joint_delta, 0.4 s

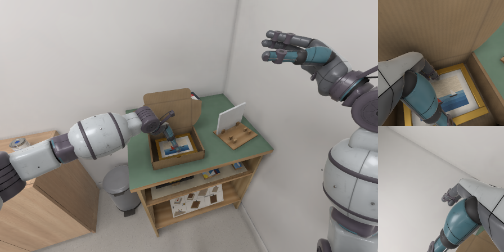R joints 26 25 19 141 58 -63 90, 541 -227 1425, 40 91 11, 91 -41 3, 119, tips 21 -14 152, 30 130 154, 6 130 155. L joints 68 39 -77 96 53 -60 84, 704 40 913, -19 -48 -86, -92 -21 32, 74, tips 21 8 153, 22 -118 156, 9 -54 93. Torso joints 560. Base. Head -3 42. Camera 122 -5 1548, 74 -4 -67, -5 -100 0

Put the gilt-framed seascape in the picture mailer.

R501501501502501499501500t500500500i500500500m500500500 L510516497547454493534505t500500500i499486494m500500501 B500500500
